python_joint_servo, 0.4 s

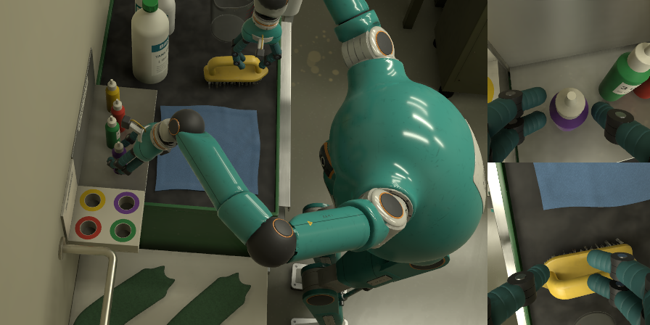R joints 153 77 -82 119 127 -98 77, 368 -156 112, 8 0 -100, 100 0 8, 32, tips 0 -25 145, 12 24 147, -12 24 147. L joints 143 65 -97 97 -92 61 -38, 647 106 72, 60 -17 -78, -26 -97 0, 38, tips 0 28 145, 12 -27 146, -12 -27 146. Torso joints 376. Base. Camera 485 1044 1563, -6 -53 -84, -99 -4 10
right.servo_j([2.675, 1.352, -1.432, 2.081, 2.225, -1.705, 1.341])
right.gripper.move(0.032)
right.move_thumb(0.000, -0.025, 0.145)
right.move_index(0.012, 0.024, 0.147)
right.move_middle(-0.012, 0.024, 0.147)
left.servo_j([2.496, 1.133, -1.689, 1.699, -1.602, 1.061, -0.662])
left.gripper.move(0.038)
left.move_thumb(0.000, 0.028, 0.145)
left.move_index(0.012, -0.027, 0.146)
left.move_middle(-0.012, -0.027, 0.146)
torso.move(0.376)
base.move(0.000, 0.000, 0.000)

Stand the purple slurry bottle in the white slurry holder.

right.move_index(0.012, 0.024, 0.146)
right.move_middle(-0.012, 0.024, 0.146)
left.servo_j([2.487, 1.134, -1.691, 1.704, -1.611, 1.054, -0.655])
left.gripper.move(0.030)
left.move_thumb(0.000, 0.024, 0.145)
left.move_index(0.012, -0.023, 0.146)
left.move_middle(-0.012, -0.023, 0.146)
